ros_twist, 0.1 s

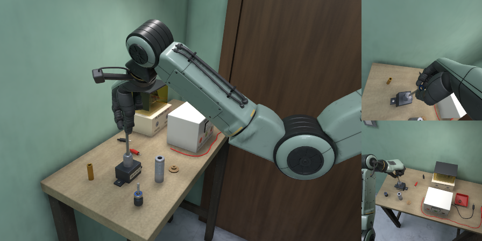R 767 117 170, 0 0 -100, 85 -52 0, 11, tips 19 41 148, 31 70 150, 8 73 149, -13 52 67. Camera 359 542 484, 44 -77 -45, -85 -52 6

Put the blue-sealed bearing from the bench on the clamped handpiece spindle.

twist: {linear: {x: -0.009, y: 0.002, z: -0.020}, angular: {x: 0.00, y: 0.00, z: 0.00}}
gripper: {position: 0.000}
thumb: {thumb_x: 0.000, thumb_y: 0.000, thumb_z: 0.000}
index: {index_x: 0.000, index_y: 0.000, index_z: 0.000}
middle: {middle_x: 0.000, middle_y: 0.000, middle_z: 0.000}
ring: {ring_x: 0.000, ring_y: 0.000, ring_z: 0.000}
